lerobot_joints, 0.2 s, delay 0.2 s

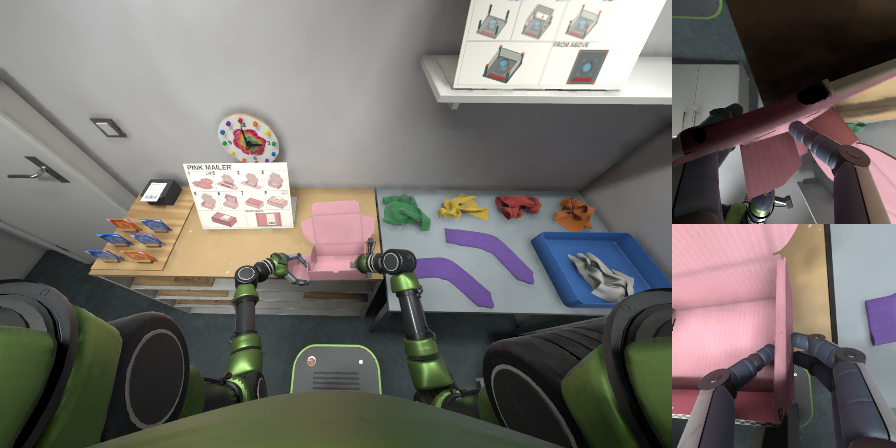R joints -10 -14 117 37 -78 93, 441 -103 891, 34 -1 -94, -1 -100 0, 13, tips 0 -16 144, 12 14 146, -12 15 145. L joints 17 -12 90 72 -56 150, 447 125 836, 9 -81 -58, 99 2 12, 46, tips 0 14 142, 12 -54 151, -12 -44 147. Torso joints 693. Base. Camera 102 1 1686, 55 1 -83, 1 -100 0
{"right_j1.pos": -9.7, "right_j2.pos": -14.1, "right_j3.pos": 117.0, "right_j4.pos": 36.6, "right_j5.pos": -78.3, "right_j6.pos": 93.4, "right_grip.pos": 10, "right_thumb_x.pos": 0.0, "right_thumb_y.pos": -15.8, "right_thumb_z.pos": 143.9, "right_index_x.pos": 11.5, "right_index_y.pos": 14.3, "right_index_z.pos": 145.6, "right_middle_x.pos": -11.5, "right_middle_y.pos": 14.6, "right_middle_z.pos": 145.3, "left_j1.pos": 16.9, "left_j2.pos": -11.8, "left_j3.pos": 90.5, "left_j4.pos": 72.0, "left_j5.pos": -55.7, "left_j6.pos": 150.4, "left_grip.pos": 36, "left_thumb_x.pos": 0.0, "left_thumb_y.pos": 13.9, "left_thumb_z.pos": 142.0, "left_index_x.pos": 11.5, "left_index_y.pos": -53.7, "left_index_z.pos": 150.9, "left_middle_x.pos": -11.5, "left_middle_y.pos": -44.3, "left_middle_z.pos": 146.7, "t1.pos": 693.0, "forward.pos": 0.0, "left.pos": 0.0, "turn_left.pos": 0.0}

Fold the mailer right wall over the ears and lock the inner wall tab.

{"right_j1.pos": -12.6, "right_j2.pos": -21.1, "right_j3.pos": 113.6, "right_j4.pos": 36.4, "right_j5.pos": -61.0, "right_j6.pos": 82.5, "right_grip.pos": 0, "right_thumb_x.pos": 0.0, "right_thumb_y.pos": 2.3, "right_thumb_z.pos": 135.9, "right_index_x.pos": 11.5, "right_index_y.pos": 0.9, "right_index_z.pos": 140.7, "right_middle_x.pos": -11.5, "right_middle_y.pos": 3.0, "right_middle_z.pos": 141.4, "left_j1.pos": 18.0, "left_j2.pos": -13.0, "left_j3.pos": 104.6, "left_j4.pos": 63.3, "left_j5.pos": -65.9, "left_j6.pos": 161.1, "left_grip.pos": 11, "left_thumb_x.pos": 0.0, "left_thumb_y.pos": -3.9, "left_thumb_z.pos": 136.7, "left_index_x.pos": 11.5, "left_index_y.pos": -44.1, "left_index_z.pos": 149.1, "left_middle_x.pos": -11.5, "left_middle_y.pos": -25.0, "left_middle_z.pos": 144.9, "t1.pos": 693.0, "forward.pos": 0.1, "left.pos": 0.0, "turn_left.pos": 0.0}
